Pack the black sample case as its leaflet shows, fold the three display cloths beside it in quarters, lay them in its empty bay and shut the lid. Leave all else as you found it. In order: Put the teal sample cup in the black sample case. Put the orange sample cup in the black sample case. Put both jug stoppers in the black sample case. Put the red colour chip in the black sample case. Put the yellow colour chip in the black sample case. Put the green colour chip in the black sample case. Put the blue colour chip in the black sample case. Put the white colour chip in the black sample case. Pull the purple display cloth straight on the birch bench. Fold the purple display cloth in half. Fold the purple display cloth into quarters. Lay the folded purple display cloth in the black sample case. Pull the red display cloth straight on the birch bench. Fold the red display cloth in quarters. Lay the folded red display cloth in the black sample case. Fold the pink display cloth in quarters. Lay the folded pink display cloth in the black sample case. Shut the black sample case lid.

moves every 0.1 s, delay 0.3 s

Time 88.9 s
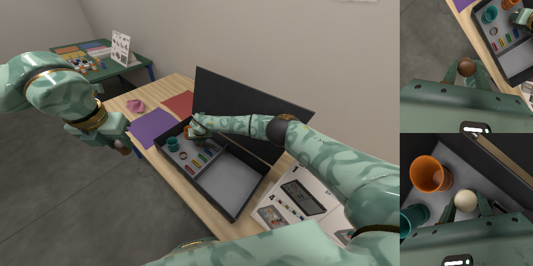C548 R501646367497594534600500509047e561571314 L444581309500598518600500499036e381523264 E488548

hold
R500500500500500500516
hold
hold
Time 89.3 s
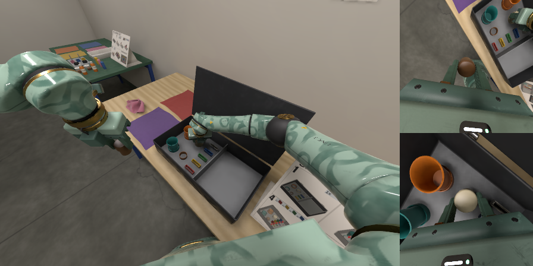C548 R501646367497594534600500509047e561571314 L444581309500598518600500499036e381523264 E488548

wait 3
R501496500
R501493500
R500488499
R500484499
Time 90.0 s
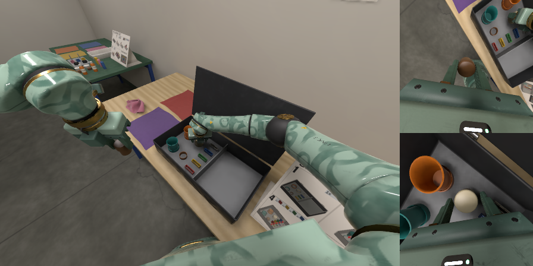C548 R501646367497594534600500509063e561571314 L444581309500598518600500499036e381523264 E488548

R500477499
R499472497
R499466495500501500500
R499461492
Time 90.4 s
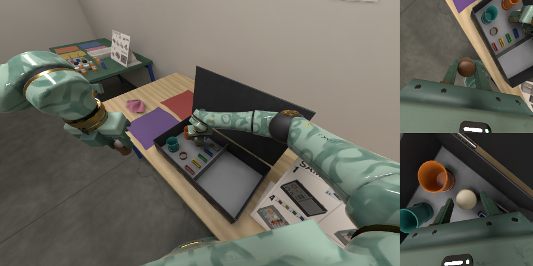C548 R501639367497594534600500509063e564567316 L444581309500598518600500499036e381523264 E488548

R499457490499502500500
R498456487499503500500
R497454485
R497453483500502499500
